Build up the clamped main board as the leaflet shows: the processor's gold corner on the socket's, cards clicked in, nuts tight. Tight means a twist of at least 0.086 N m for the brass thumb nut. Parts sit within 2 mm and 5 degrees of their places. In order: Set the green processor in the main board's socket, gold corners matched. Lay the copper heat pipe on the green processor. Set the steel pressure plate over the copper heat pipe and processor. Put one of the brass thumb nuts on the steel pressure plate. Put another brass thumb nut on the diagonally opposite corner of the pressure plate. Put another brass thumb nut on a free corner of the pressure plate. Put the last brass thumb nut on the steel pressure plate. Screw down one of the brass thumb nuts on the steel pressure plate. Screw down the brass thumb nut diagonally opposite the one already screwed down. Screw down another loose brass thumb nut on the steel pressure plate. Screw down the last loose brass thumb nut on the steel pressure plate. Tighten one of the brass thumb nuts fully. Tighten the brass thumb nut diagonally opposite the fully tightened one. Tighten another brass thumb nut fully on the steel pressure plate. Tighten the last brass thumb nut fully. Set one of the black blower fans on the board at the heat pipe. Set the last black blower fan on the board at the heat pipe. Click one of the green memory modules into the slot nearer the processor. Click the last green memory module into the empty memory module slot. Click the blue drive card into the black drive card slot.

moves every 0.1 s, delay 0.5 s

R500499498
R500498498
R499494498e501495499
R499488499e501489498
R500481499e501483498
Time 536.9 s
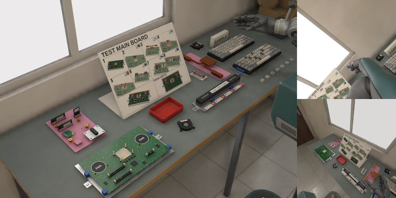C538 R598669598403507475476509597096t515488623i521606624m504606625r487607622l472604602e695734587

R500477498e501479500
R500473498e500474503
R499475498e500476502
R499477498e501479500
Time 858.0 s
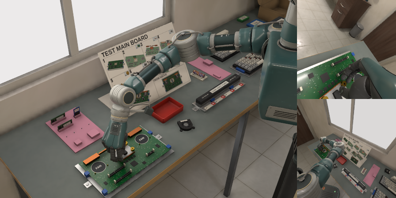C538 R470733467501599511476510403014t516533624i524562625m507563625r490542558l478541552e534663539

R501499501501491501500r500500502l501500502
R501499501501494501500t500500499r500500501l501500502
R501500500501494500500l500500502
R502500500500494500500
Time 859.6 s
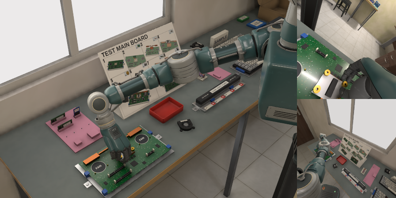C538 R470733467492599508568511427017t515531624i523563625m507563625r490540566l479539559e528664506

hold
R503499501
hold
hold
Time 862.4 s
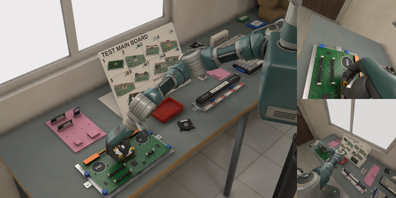C538 R470734465507600503403508478006t515536623i524556625m507558625r490541556l478541551e541681538

R501498499500456500500t500498500i500503500m500501500e490477503
R501499499500456500500t500499500i500502500m500501500e487475497
R501500499500456500500i500503500m500502500r500500503l500499502
R500499499500455500500t500499501i500503501r500499504l500498505
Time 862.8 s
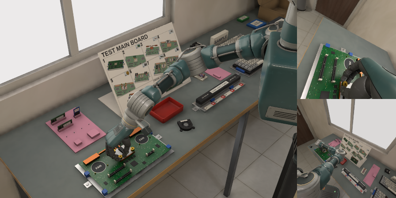C538 R471733465507600505410509457009t515534624i524557625m506560625r491541557l479541551e541680539

R502500498499452500500
R502500499499449500500
R502501499500448501500r500500502l501500502
R502501499500455501500
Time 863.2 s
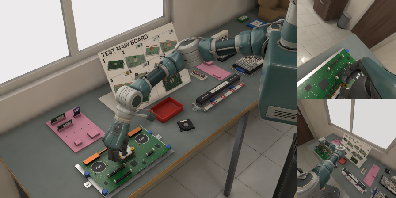C538 R471733465503599510452510413013t515533624i524559625m507561625r490541557l479541551e538671541

R502501499500467500500r500500502
R502501500500477500500t500501499r500500502
R502501500501481500500t500502499
R502501500501482501500
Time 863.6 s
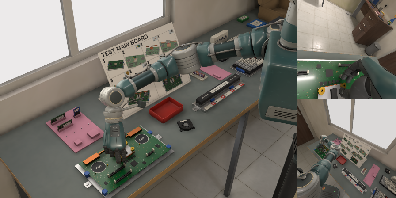C538 R471733466498599510519510402016t515531625i524562625m506563625r490540561l478539556e533670529

R505502499501482500500t500502499
R505501499501488500500
R504499499501495500500t499503499
hold
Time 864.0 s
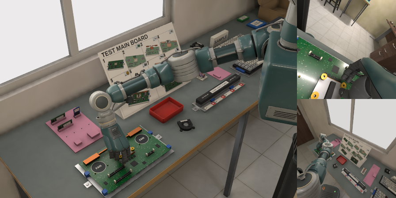C538 R471733466494600507560510421018t515530625i524562625m506563625r490540563l479539557e529667512

Rt499505499
Rt499502500i500498500m500498500r500500502l500500502
R502499500500502501500t500501500i500495500m500495500
R500500500501505501500t500501500i500495500m500495500
